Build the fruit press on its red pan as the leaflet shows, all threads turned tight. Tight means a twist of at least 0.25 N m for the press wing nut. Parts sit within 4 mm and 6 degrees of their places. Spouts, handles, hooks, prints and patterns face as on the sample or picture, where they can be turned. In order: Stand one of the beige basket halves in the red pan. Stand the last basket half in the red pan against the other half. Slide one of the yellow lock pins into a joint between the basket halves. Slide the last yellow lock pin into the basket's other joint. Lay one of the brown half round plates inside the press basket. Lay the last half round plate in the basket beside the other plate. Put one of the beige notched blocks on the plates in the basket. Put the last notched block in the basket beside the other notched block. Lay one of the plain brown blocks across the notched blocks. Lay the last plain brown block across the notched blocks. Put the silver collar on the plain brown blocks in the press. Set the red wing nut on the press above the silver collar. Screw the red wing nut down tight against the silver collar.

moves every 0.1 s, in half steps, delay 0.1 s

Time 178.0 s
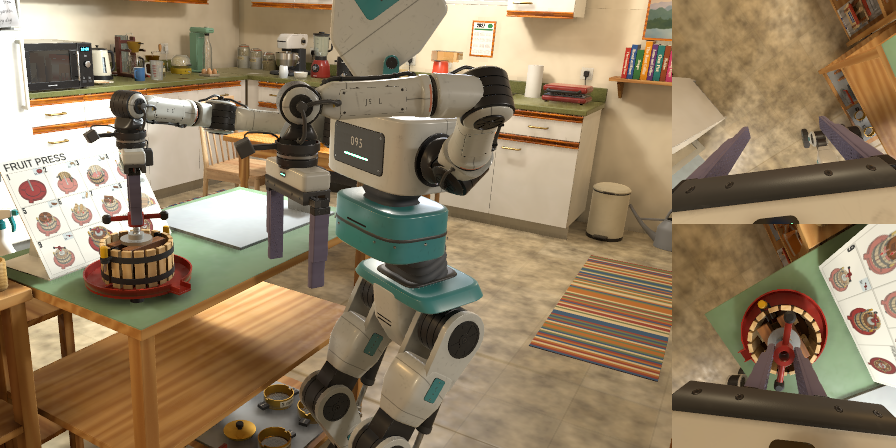C518 R388620611501600500465500594035e426567674 L487601495500600500448500585128e560530513

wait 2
R500502500500500500540
R500502500500500500540
R500502500500500500540
R500502500500500500540
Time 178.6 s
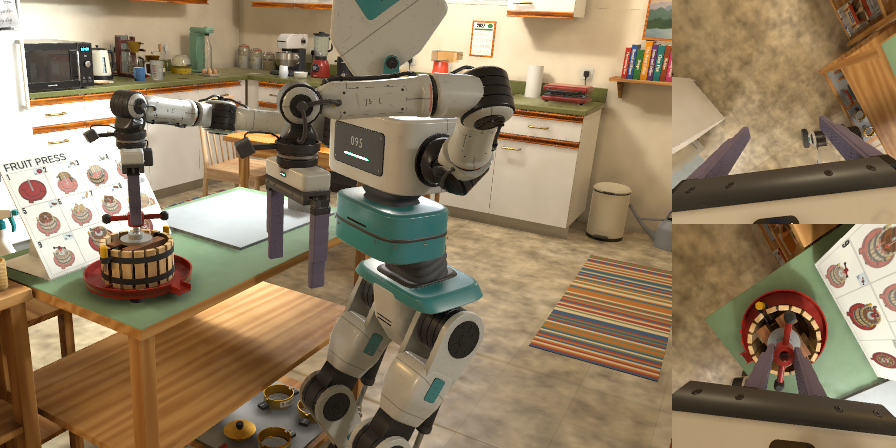C518 R388620611501600500469500595035e426567674 L487601495500600500448500585128e560530513

R498502500500500500540
R500500500500500500540
R500500498500500500540
R500500498500500500540
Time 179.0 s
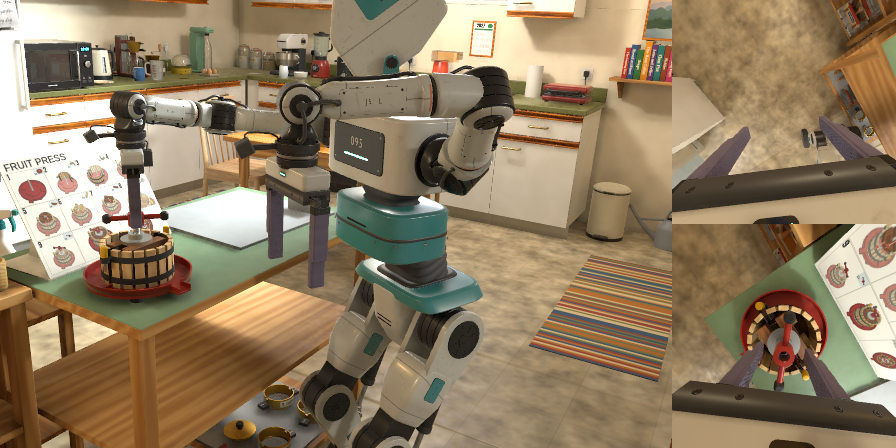C518 R388621611501600500469500595075e426567674 L487601495500600500448500585128e560530513

R500500500500500500540
R500500500500500500532
hold
hold
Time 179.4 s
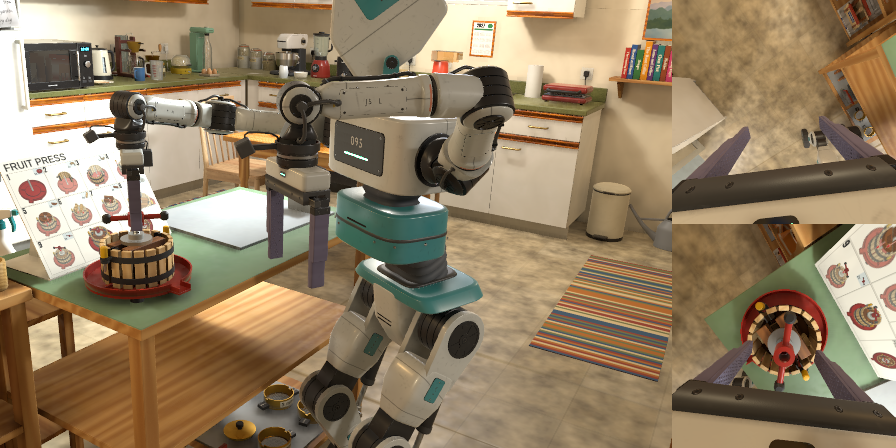C518 R388621611501600500469500595115e426567673 L487601495500600500448500585128e560530513

hold
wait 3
R514498496
R530498488
R548498476
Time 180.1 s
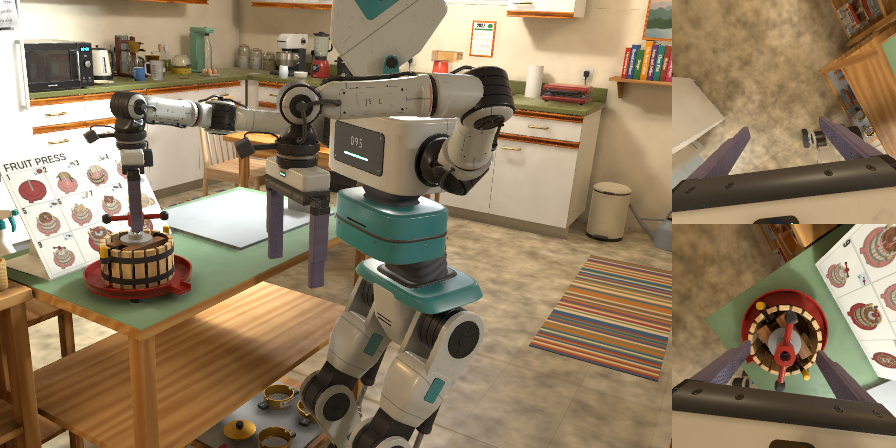C518 R389620610501600500469500595120e426567674 L487601495500600500448500585128e560530513

R560496464
R560498446
R548500430
R516502418
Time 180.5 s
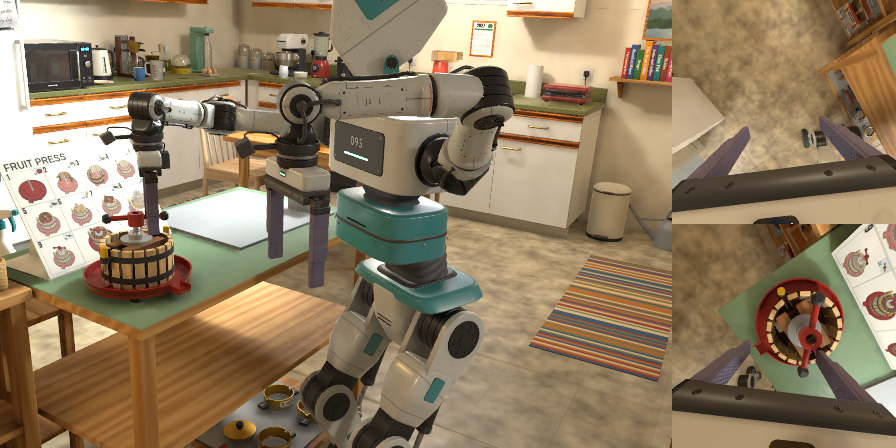C518 R400620603501600500469500595120e427567671 L487601495500600500448500585128e560530513

R484500414498498500500
R454500440
R438502470500498500500
R432500494498496502500
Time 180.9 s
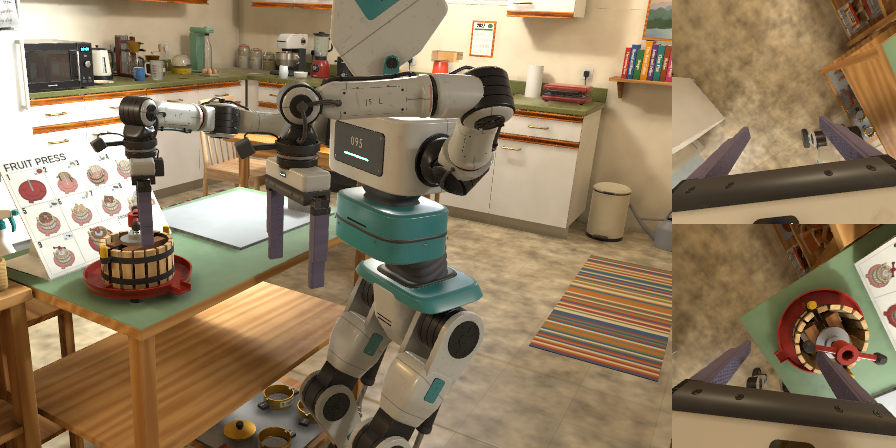C518 R399620587501600501468500595121e431566652 L487601495500600500448500585128e560530513

R430500524498496502500
R436502552500496502500
R466502564500494502500
R492502570500494502500
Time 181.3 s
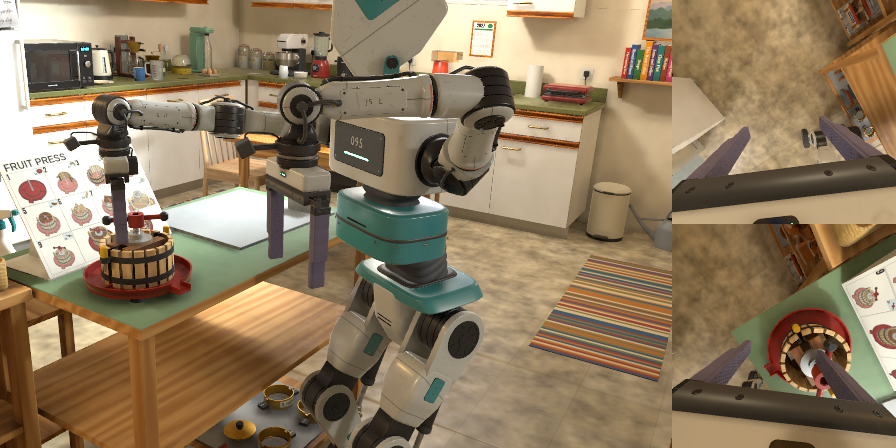C518 R385620591501600500465501594119e435564645 L487601495500600500448500585128e560530513

R516502568500494500500
R546502558500494500500
R572502542500492500500
R588502512500492498500
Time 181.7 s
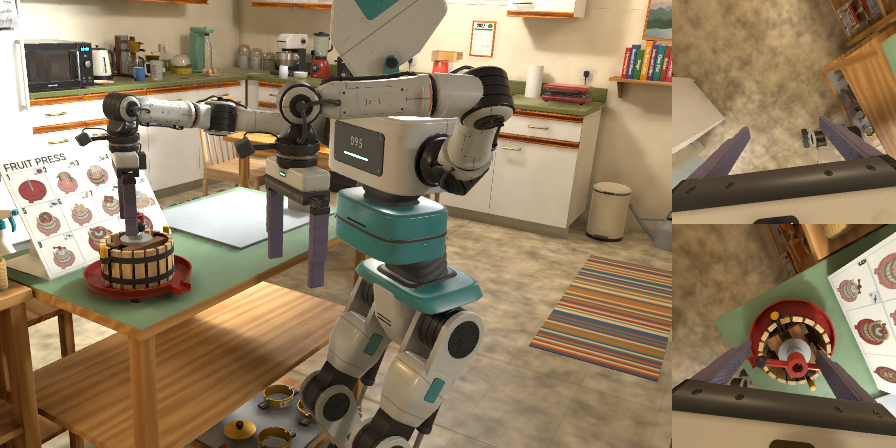C518 R388621604500600500461500592120e427567667 L487601495500600500448500585128e560530513

R588502476500490496500
R566502442502490498500
R534500420502488498500
R494500416500488498500
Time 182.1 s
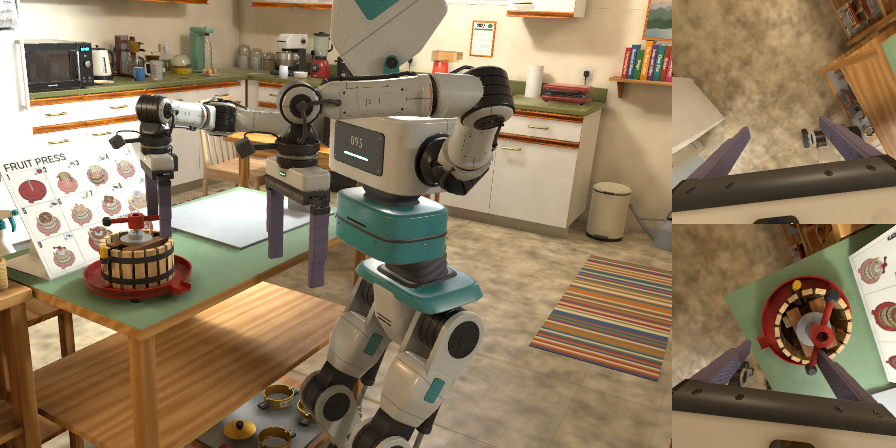C518 R404621601500600500455500589121e426568671 L487601495500600500448500585128e560530513

R456502432500488500500
R430502466498486500500
R420502504498486500500
R430500546498486502500
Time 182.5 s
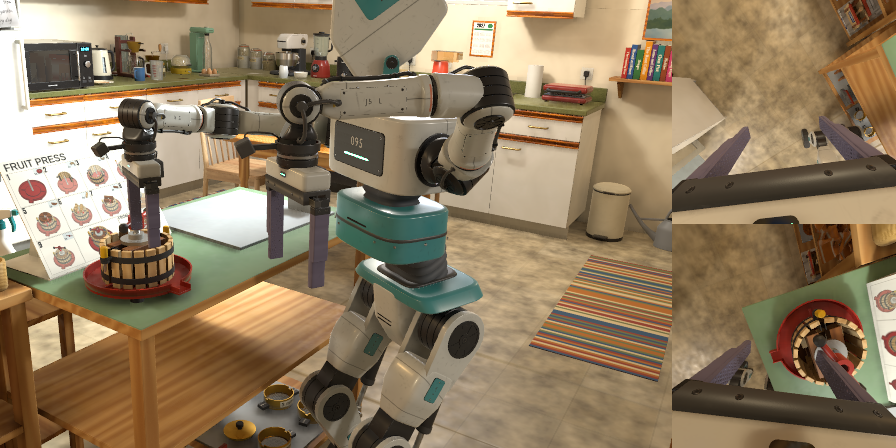C518 R398622587502600501446500584120e431566653 L487601495500600500448500585128e560530513

R452500574500486502500
R488500590500486502500
R528502586500486502500
R564502566500488500500
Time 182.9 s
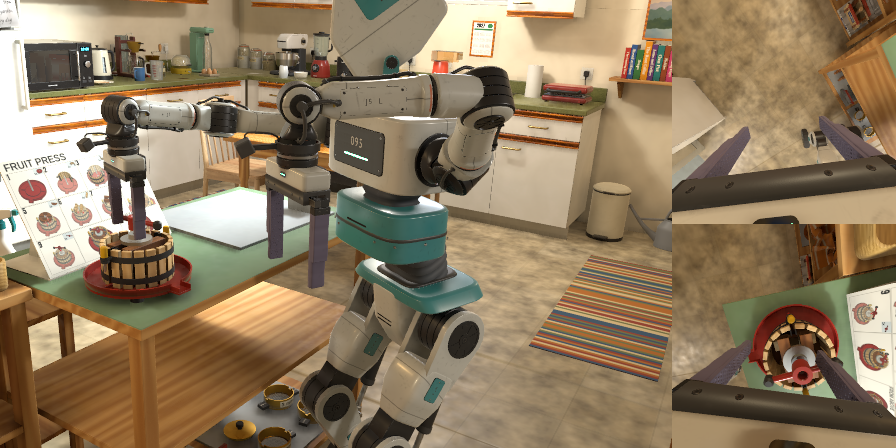C518 R388622601501600500437501578120e428567663 L487601495500600500448500585128e560530513

R588502538502486498500
R592502496502486498500
R580502458500486498500
R550502430500486498500
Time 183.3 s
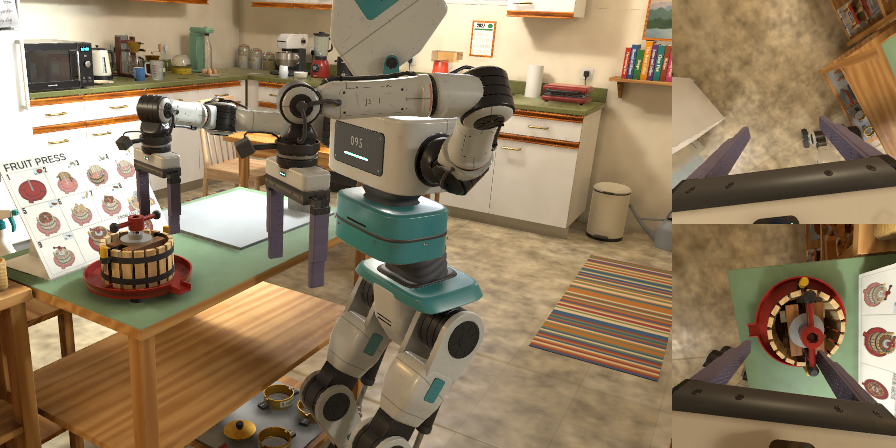C518 R404622609500600500429500571121e426569679 L487600495500600500448500585128e560530513

R514502416500486498500
R470502428500486498500
R438502452500486500500
R422502490500486502500
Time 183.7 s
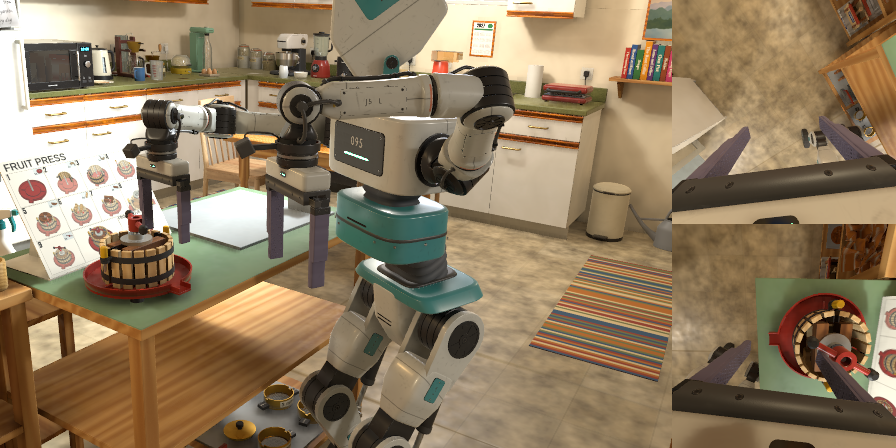C518 R407623594501600500422501563120e428568664 L487601495500600500448500585128e560530513

R420500528500488502500
R440500564498488500500
R468502588498488502500
R512504592500488502500
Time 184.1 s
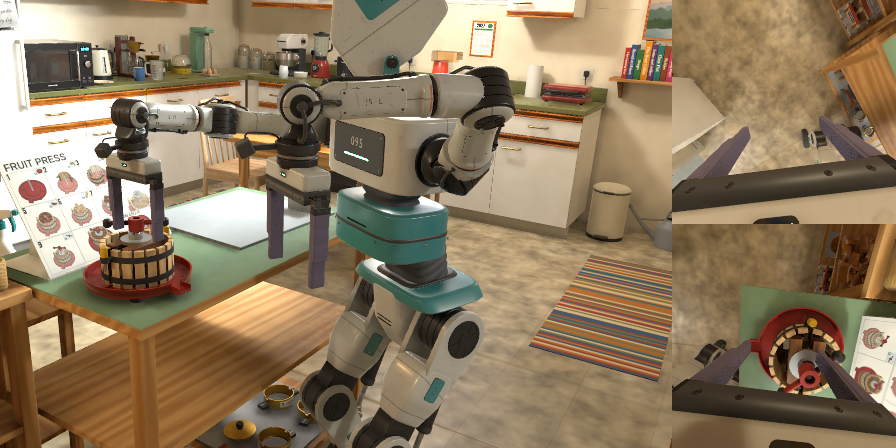C518 R392623598501600500416501555120e428567662 L487601495500600500448500585128e560530513

R550502580502490500500
R578500546502492500500
R590502510500492498500
R582502468500492498500
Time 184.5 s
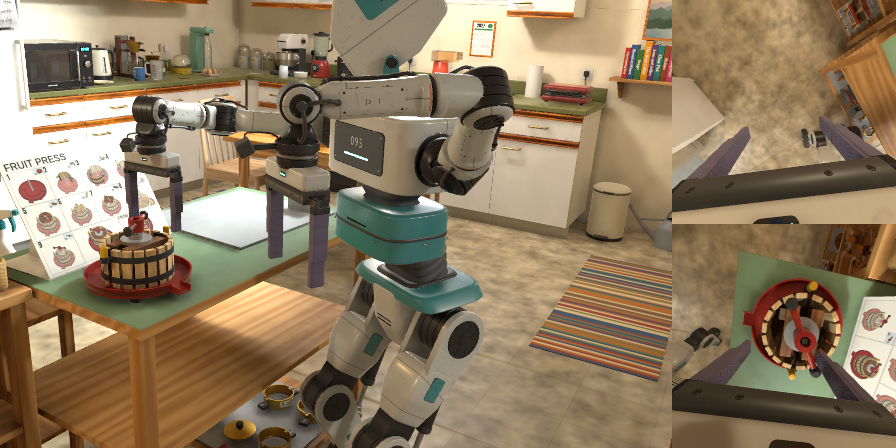C518 R401623614500600500412500548120e426570683 L487601495500600500448500585128e560530513

R560502436502492498500
R520502418502492498500
R480502418500494498500
R446500440
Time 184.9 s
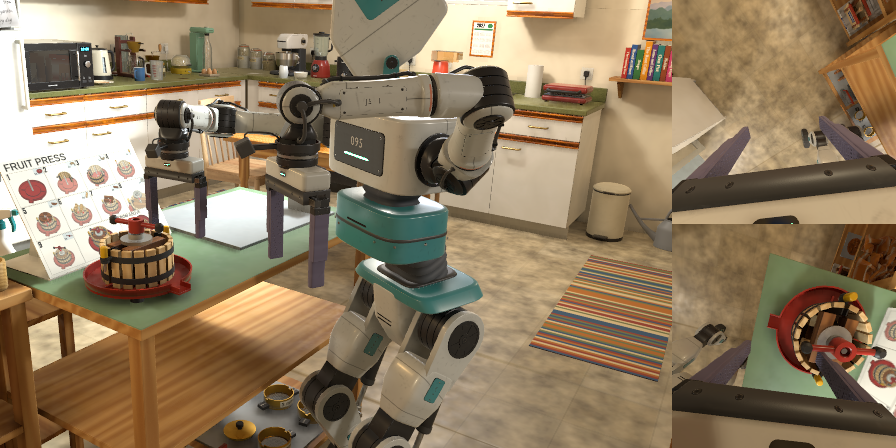C518 R412624603500600501409500542121e426570675 L487601495500600500448500585128e560530513

R422500470498496500500
R418502512
R428502546
R454502564
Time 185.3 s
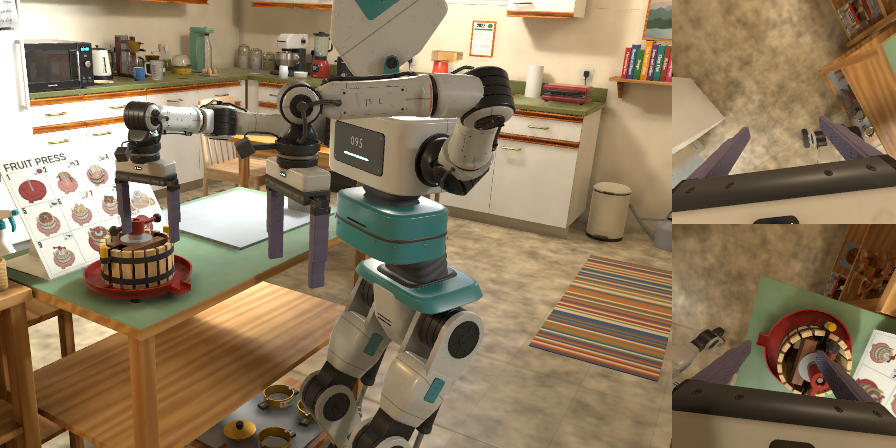C518 R399624596502600501408501540120e428569663 L487601495500600500448500585128e560530513

R484502562500500502500
R500500546
R504500528
R492502516
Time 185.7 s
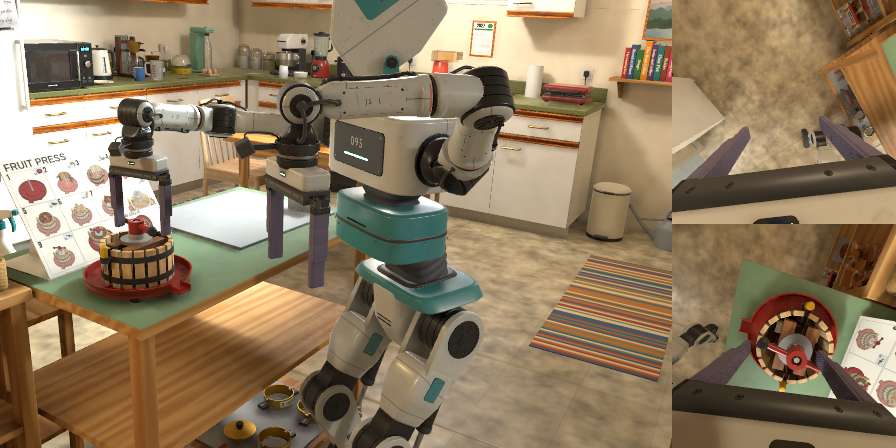C518 R393624608500600500408500540120e426569674 L487601495500600500448500585128e560530513

R478502512
R476500510
R480498506
R488500504
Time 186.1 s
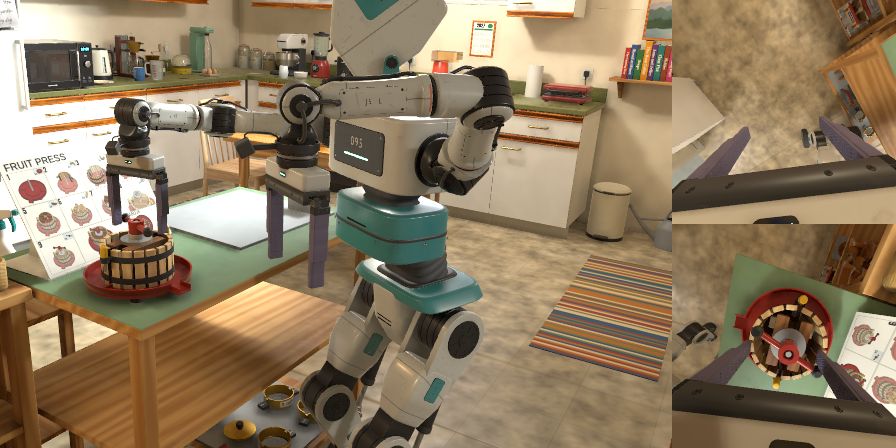C518 R389624611501600500408501540120e426569675 L487601495500600500448500585128e560530513

hold
R500500500
hold
R500500500500504500500
R500500498500526500500
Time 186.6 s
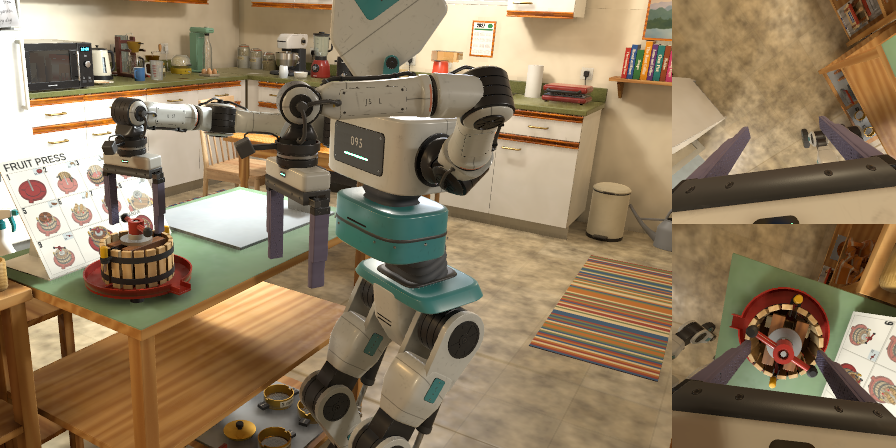C518 R388624612501600501408500540120e426569675 L487601495500600500448500585128e560530513

R500500498500550500500
R500500500500560500500
R500500500500560500500
R500500500500558500500
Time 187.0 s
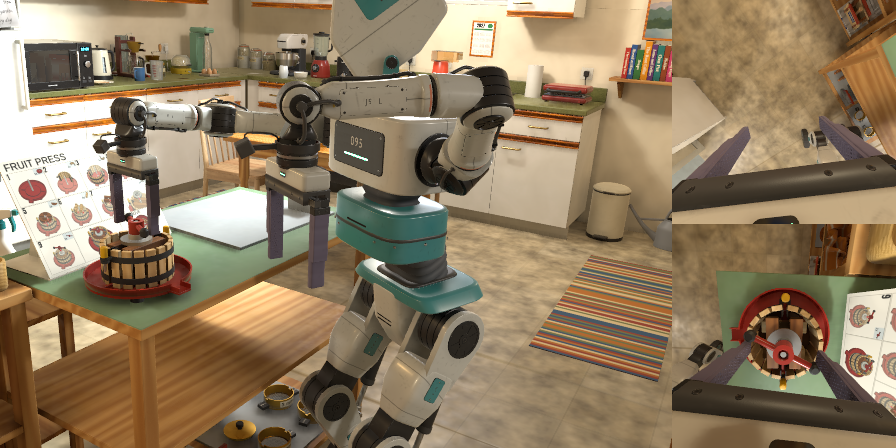C518 R388624611501600500425500566120e426569674 L487601495500600500448500585128e560530513

R500500500500556500500
R500502500500552500500
R500502500500550500500e500494502
R500500500500550500500
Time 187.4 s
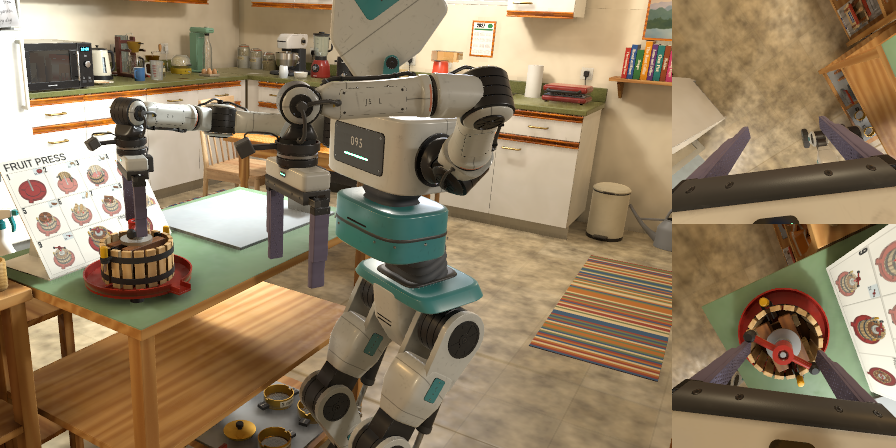C518 R388624611501600500459500591120e426569674 L487601495500600500448500585128e560530513

R500498500500546500500
R500500500500534500500
R500500500500524500500
R500500500500520500500
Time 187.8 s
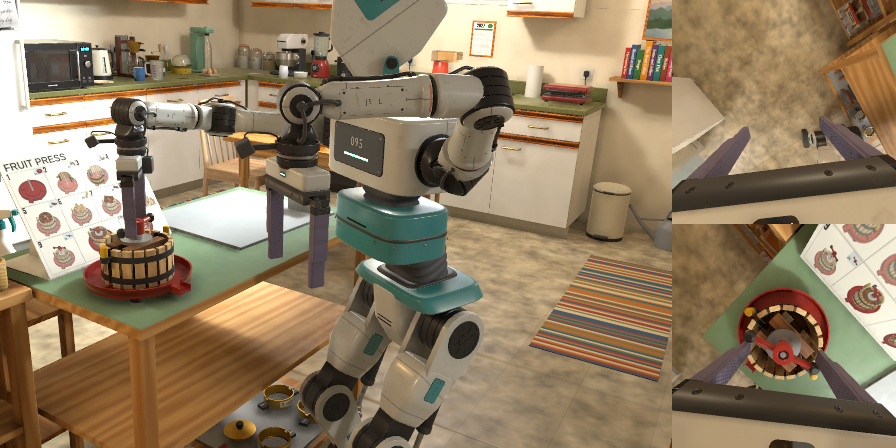C518 R388624611501600500491500600120e426569675 L487601495500600500448500585128e560530513

R498500500500520500500
R498500500500520500500
R498500500500520500500
R498500500500516500500
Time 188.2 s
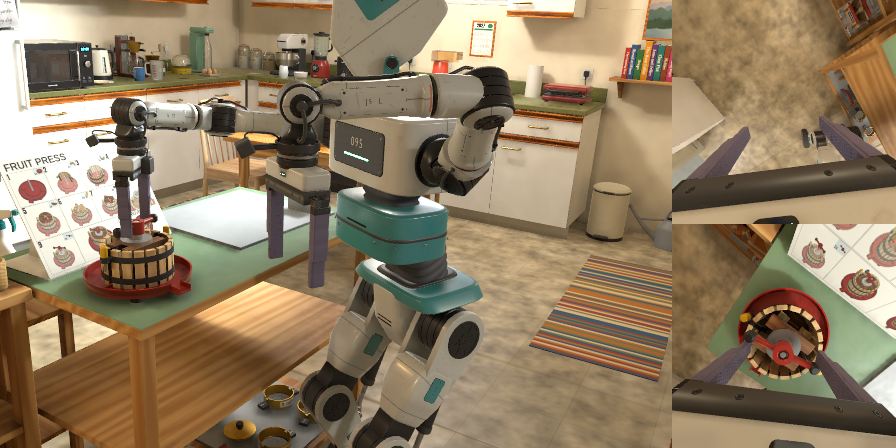C518 R388624611501600500506500600120e426569675 L487601495500600500448500585128e560530513

R500500500500496500500
hold
hold
hold
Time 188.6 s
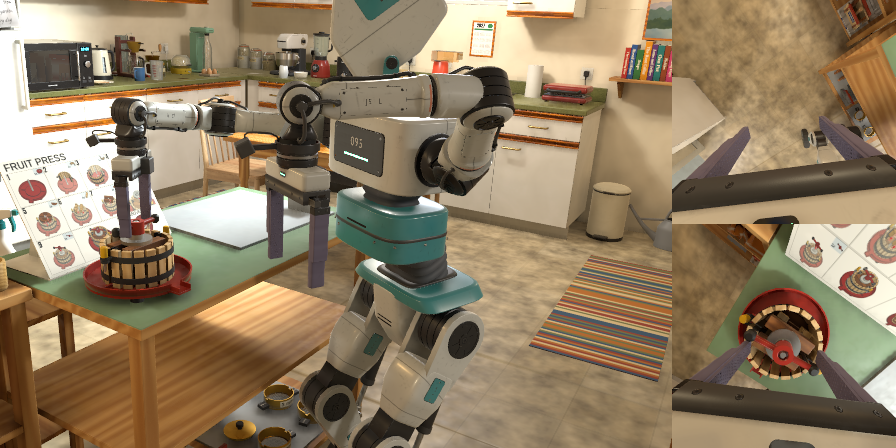C518 R388624611501600500507500600120e426569675 L487601495500600500448500585128e560530513

hold
R500494500500496500500
R500484500500490500500
R500470500500486500500
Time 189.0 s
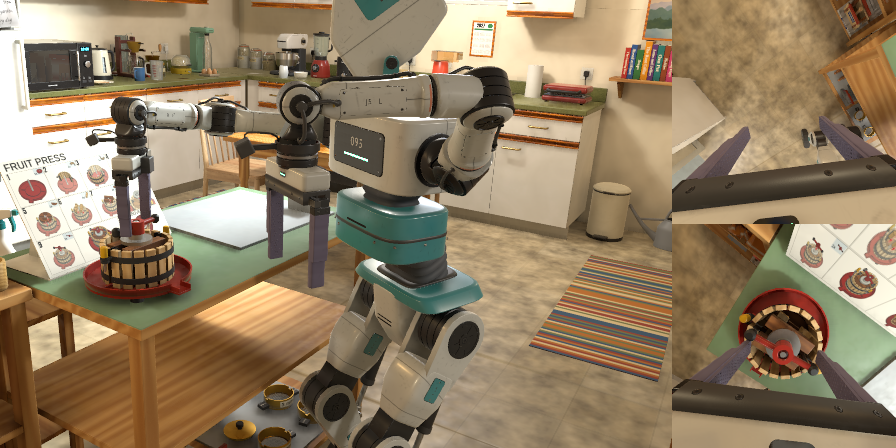C518 R388623612501600500505500600120e426569675 L487601495500600500448500585128e560530513

R502458500500482500508
R506442502500488500500
R514432508500496500500
R532440520e504464530
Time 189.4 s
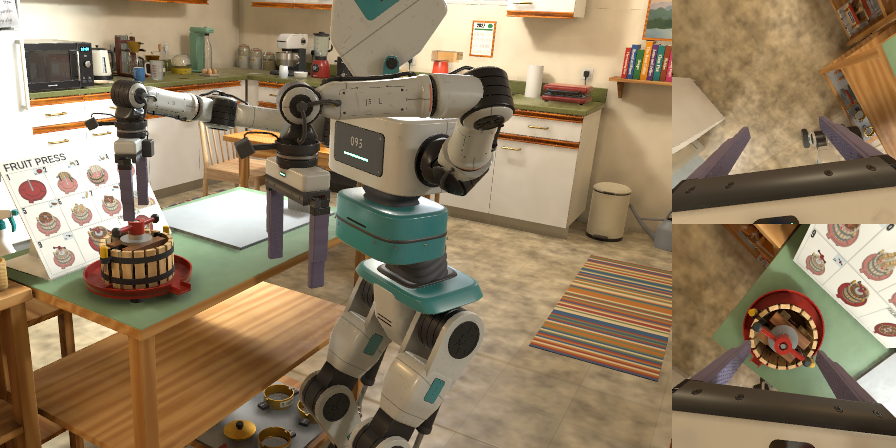C518 R389613612501600499496501600120e427564674 L487601495500600500448500585128e560530513

R548456530e506460552
R560470536e508466564
R564480538
R562484538
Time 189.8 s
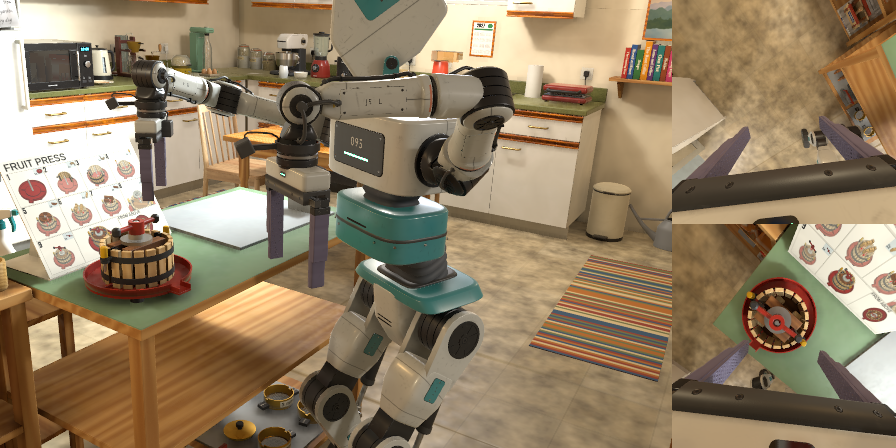C518 R400604618500600499495501600128e428556684 L487601495500600500448500585128e560531513

R556486534e512480550
R544490526
R528494516
R514498508
